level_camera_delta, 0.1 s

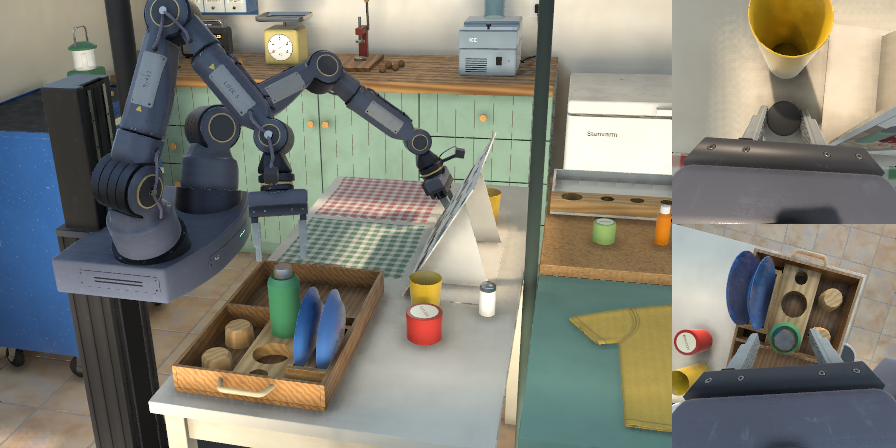R -130 640 1401, 3 92 -40, -100 0 -7, 72. L 292 827 2039, 45 88 -13, -27 0 -96, 45. Base. Camera 844, -2 38 92, 100 4 0

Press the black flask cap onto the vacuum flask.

R500500500 L500500500500500500490 B500500500
